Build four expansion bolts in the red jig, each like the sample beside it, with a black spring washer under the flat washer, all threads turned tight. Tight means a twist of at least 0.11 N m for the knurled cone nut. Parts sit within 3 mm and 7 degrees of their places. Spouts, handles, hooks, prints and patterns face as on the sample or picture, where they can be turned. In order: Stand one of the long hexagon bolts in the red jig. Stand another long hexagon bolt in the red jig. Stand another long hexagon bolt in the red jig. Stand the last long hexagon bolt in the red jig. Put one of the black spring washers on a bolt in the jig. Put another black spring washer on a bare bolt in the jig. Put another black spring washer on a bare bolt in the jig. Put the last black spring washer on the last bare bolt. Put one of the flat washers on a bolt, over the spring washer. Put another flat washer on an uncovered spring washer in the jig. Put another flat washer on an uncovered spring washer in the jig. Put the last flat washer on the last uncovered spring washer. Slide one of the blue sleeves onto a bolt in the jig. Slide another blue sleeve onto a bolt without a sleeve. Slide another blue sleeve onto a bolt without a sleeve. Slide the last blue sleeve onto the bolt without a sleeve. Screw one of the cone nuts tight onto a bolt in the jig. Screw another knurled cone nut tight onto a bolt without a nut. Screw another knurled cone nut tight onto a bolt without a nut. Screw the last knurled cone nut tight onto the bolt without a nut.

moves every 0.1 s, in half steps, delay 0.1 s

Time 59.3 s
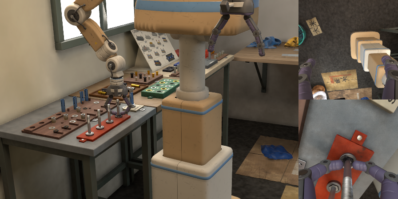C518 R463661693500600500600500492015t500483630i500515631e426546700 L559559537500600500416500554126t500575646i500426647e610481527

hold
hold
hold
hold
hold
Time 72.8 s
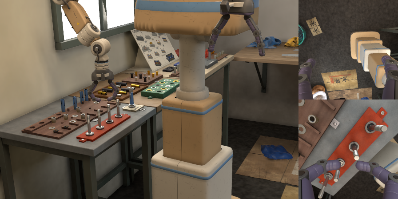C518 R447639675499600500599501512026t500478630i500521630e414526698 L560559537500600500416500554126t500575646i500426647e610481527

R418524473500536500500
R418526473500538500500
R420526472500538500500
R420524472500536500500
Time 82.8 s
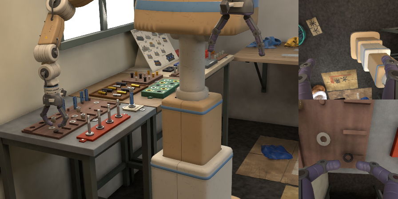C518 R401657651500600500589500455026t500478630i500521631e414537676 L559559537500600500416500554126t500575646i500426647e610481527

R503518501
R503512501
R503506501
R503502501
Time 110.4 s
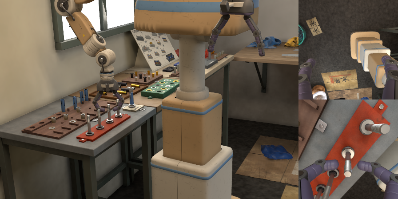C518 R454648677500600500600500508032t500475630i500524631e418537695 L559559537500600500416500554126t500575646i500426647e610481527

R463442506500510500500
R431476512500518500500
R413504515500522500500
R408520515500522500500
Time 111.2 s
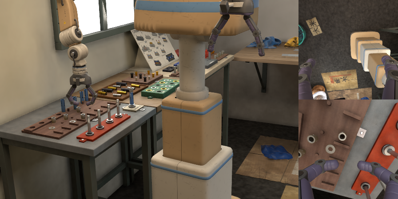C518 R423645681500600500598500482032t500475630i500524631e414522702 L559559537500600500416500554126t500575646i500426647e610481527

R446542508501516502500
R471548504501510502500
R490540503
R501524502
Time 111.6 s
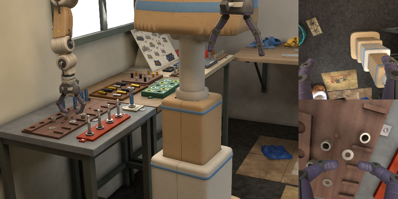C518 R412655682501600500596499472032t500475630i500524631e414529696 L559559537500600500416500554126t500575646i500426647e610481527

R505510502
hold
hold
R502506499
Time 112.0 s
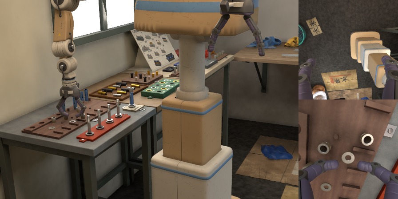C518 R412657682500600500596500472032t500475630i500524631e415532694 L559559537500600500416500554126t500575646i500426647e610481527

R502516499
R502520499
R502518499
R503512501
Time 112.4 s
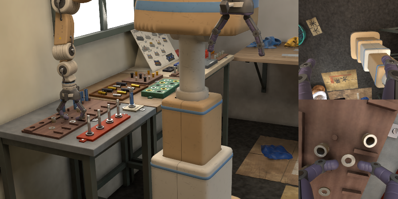C518 R412661682500600500596500472032t500475630i500524631e416535693 L559559537500600500416500554126t500575646i500426647e610481527

R503508501
hold
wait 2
Rt500506500i500495500
hold
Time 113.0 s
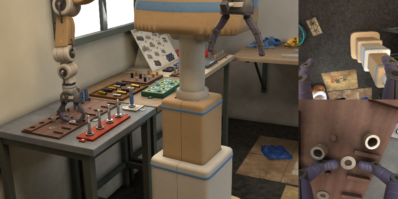C518 R412663682500600500596500472032t500475630i500524630e416537692 L559559537500600500416500554126t500575646i500426647e610481527

Ri500495500
Rt500502500i500495500
Rt500502500i500495500
R501498502t500499499i500498499
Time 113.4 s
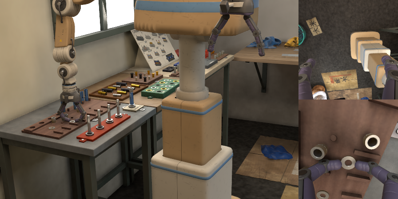C518 R412663682500600500596500472022t500481630i500519631e416537692 L559559537500600500416500554126t500575646i500426647e610481527

Rt500501498i500496497
hold
R503494501t500504499i500495499
R503486501i500495499
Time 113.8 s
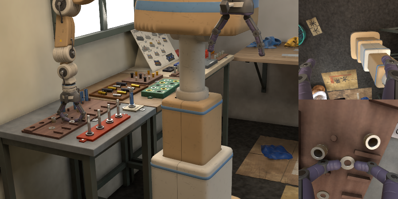C518 R412663682500600500596500472021t500480629i500518630e417538691 L559559537500600500416500554126t500575646i500426647e610481527

R506472499
R511458494
R526450484
R546446471
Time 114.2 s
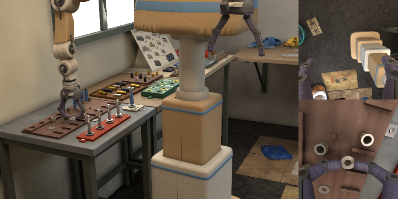C518 R413658682500600500596500472021t500480630i500518631e415533694 L559559537500600500416500554126t500575646i500426647e610481527

R562444458
R570446452
R575446449
R576446451
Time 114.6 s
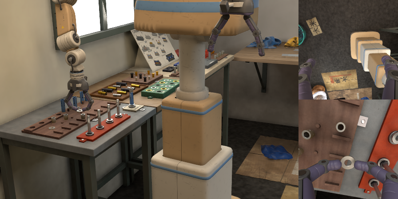C518 R425647673500600500596500472021t500480630i500518631e414526697 L559559537500600500416500554126t500575646i500426647e610481527

R573450450
R569458454e493512465
R554480465
R533510480
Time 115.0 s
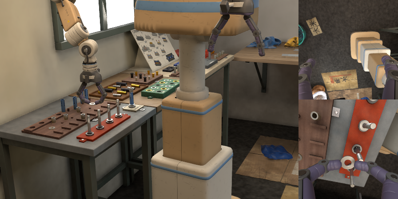C518 R440636663500600500596500472021t500480630i500518631e412527693 L559559537500600500416500554126t500575646i500426647e610481527

R517524493
R508522498
R503512501
hold
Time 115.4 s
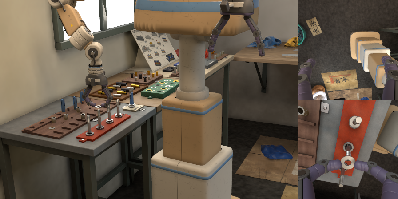C518 R445640660500600500596500472021t500480630i500518631e413532689 L559559537500600500416500554126t500575646i500426647e610481527

hold
hold
R501502502
R503506501
R503506501
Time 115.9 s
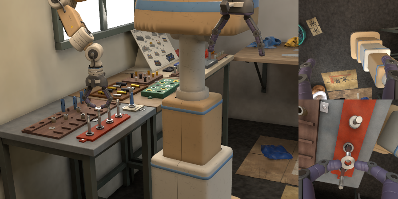C518 R445641660500600500596500472021t500480630i500518631e413532688 L559559537500600500416500554126t500575646i500426647e610481527

R501504502
R501504502
R503506501
R503514501
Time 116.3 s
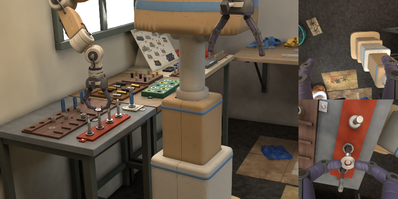C518 R445643660500600500596500472021t500480630i500518631e413533688 L559559537500600500416500554126t500575646i500426647e610481527

R501520502
R501528502
R504534503
R503538501
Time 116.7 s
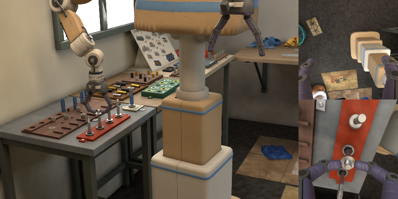C518 R445648660500600500596500472021t500480630i500518631e415536687 L559559537500600500416500554126t500575646i500426647e610481527

R501538502
R501536502
R503530501
R503522501
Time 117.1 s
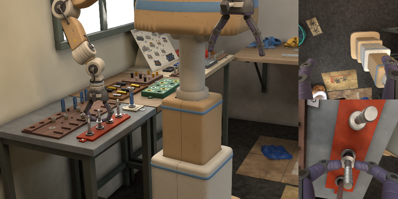C518 R445656660500600500596500472021t500480630i500518631e417542684 L559559537500600500416500554126t500575646i500426647e610481527

R501512502
R501504502
hold
hold
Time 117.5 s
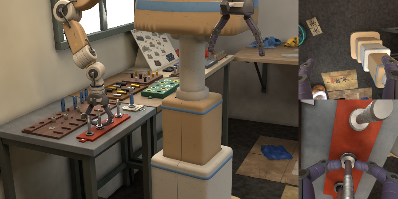C518 R445660660500600500596500472021t500480630i500518631e419544683 L560559537500600500416500554126t500575646i500426647e610481527

Rt500502499i500495498
Rt500501499i500498499
Rt500499500i500501500
Rt500497500i500504500
Rt500494501i500506500
Rt500496500
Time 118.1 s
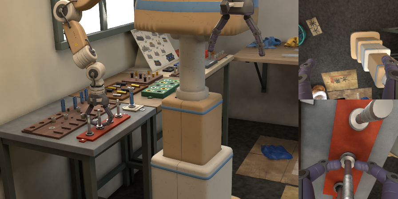C518 R445660660500600500596500472023t500479630i500519631e419544683 L560559537500600500416500554126t500575646i500426647e610481527

hold
hold
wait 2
R501496502
R501484502
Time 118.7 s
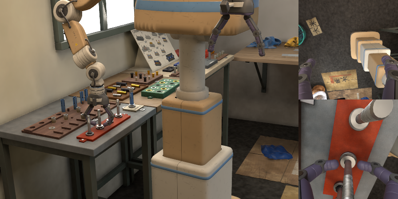C518 R445660660500600500596500472032t500475630i500524631e419544683 L559559537500600500416500554126t500575646i500426647e610481527

R503468501
R503446501
R500428500
R490416503500496500500e475442520
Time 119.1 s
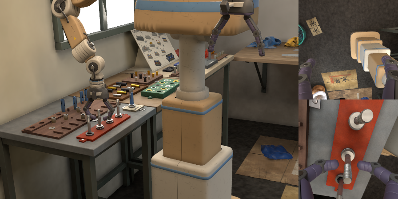C518 R445651660500600500596500472032t500475630i500524631e416540685 L559559537500600500416500554126t500575646i500426647e610481527

R476416506500488500500
R445454507500478500500
R417498510500468500500
R402518511500464500500
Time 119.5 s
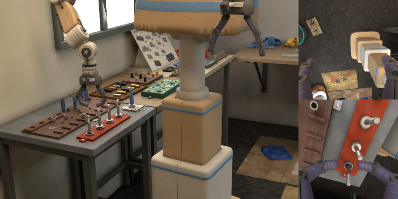C518 R436639661500600500599500484032t500475630i500524631e412528691 L560559537500600500416500554126t500575646i500426647e610481527

R402522511500464500500
R402524511500464500500
R402524511501464502500
R402524511501462502500
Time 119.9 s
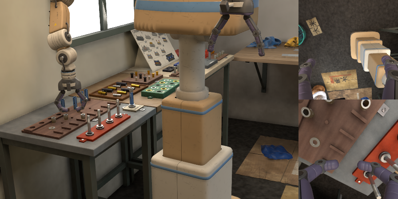C518 R414645663501600500599499511032t500475630i500524631e412526691 L559559537500600500416500554126t500575646i500426647e610481527

R406524511500464500500
R428530509498470501500
R446538506499474503500
R473534505502484504500
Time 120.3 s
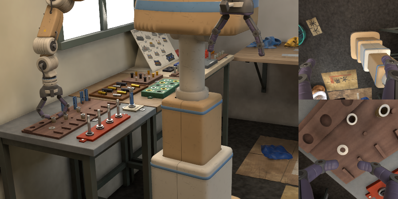C518 R396652665501600500593499536032t500475630i500524631e412531685 L559559537500600500416500554126t500575646i500426647e610481527

R490526503
R501512502
R503502501498500501500
hold
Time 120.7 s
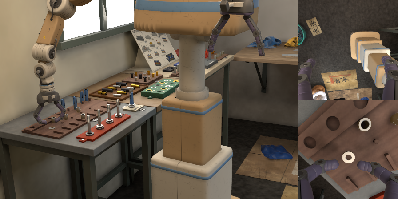C518 R393657665500600500591500541032t500475630i500524631e414537680 L559559537500600500416500554126t500575646i500426647e610481527

hold
R503506501
R503516501
R503518501501500502500
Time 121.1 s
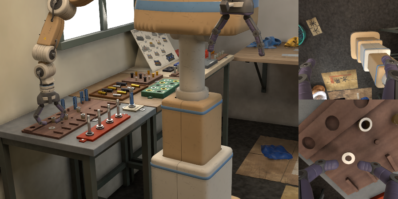C518 R393659665501600500591500541032t500475630i500524631e414538680 L559559537500600500416500554126t500575646i500426647e610481527

R503518501
R503512501
R503508501
hold
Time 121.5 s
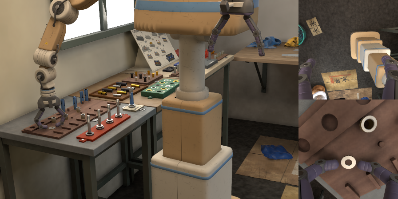C518 R393663665500600500591500541032t500475630i500524631e416542677 L559559537500600500416500554126t500575646i500426647e610481527

R503498501
hold
Ri500501500
Rt500507500i500495500
hold
Rt500505500
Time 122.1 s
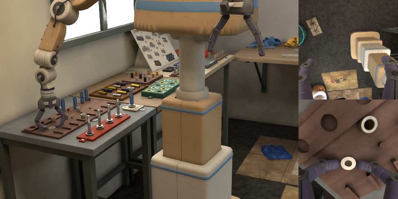C518 R393663665500600500591500541026t500479630i500522630e417543677 L559559537500600500416500554126t500575646i500426647e610481527

Rt500502500i500495500
Rt500498500i500499500
Rt500500499i500496498
Rt500501498i500496498
R503490501t500503499i500494498
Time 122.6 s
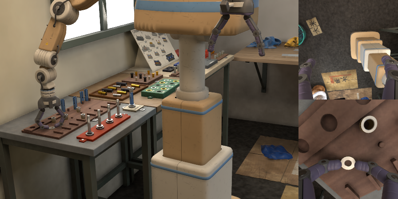C518 R393663665500600500591500541021t500480630i500518630e417543677 L559559537500600500416500554126t500575646i500426647e610481527

R504480500t500503499
R513468495500502500500
R527458488
R550456476500504500500e482458517
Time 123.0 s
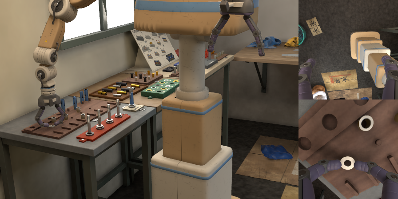C518 R394660665500600500592500540021t500480630i500517630e415539679 L559559537500600500416500554126t500575646i500426647e610481527

R572456464500506500500
R582456459500506500500
R587456459499506498500
R590454457499506498500
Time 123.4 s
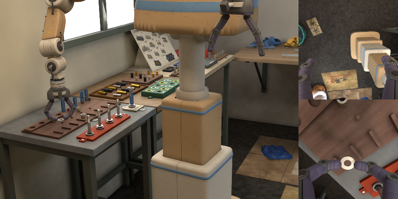C518 R408651658499600500593501537021t500480630i500517630e411531683 L559559537500600500416500554126t500575646i500426647e610481527

R588456458501506497500
R585458459501506497500
R575464462500506500500
R561478470500504500500
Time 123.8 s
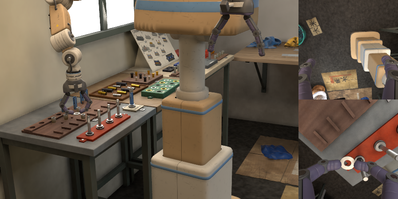C518 R426641648500600500595500532021t500480630i500517630e411529682 L559559537500600500416500554126t500575646i500426647e610481527

R543494479
R525506491
R511510499e501506484
R503506501
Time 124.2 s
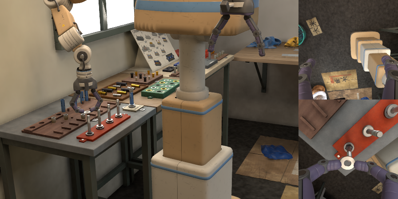C518 R436640643500600500595500530021t500480630i500517630e411533677 L560559537500600500416500554126t500575646i500426647e610481527

hold
hold
R502502504
R505506504
